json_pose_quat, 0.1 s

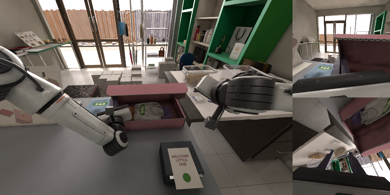R 500 -291 995, 78 -30 -55, 55 74 38, 60. L 608 108 942, 99 15 3, 14 -97 18, 2. Base. Head -6 36. Camera 157 -9 1249, 80 -8 -59, -10 -99 0
{"right": {"position": [0.500, -0.291, 0.995], "rotation": [0.473, 0.359, 0.805, 0.027], "gripper": 0.060}, "left": {"position": [0.608, 0.108, 0.942], "rotation": [0.009, 0.687, 0.113, 0.718], "gripper": 0.002}, "base": [0.000, 0.000, 0.000], "head": [-0.104, 0.629]}

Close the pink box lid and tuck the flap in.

{"right": {"position": [0.502, -0.292, 1.012], "rotation": [0.433, 0.409, 0.801, 0.059]}, "left": {"rotation": [0.010, 0.684, 0.115, 0.720], "gripper": 0.003}}
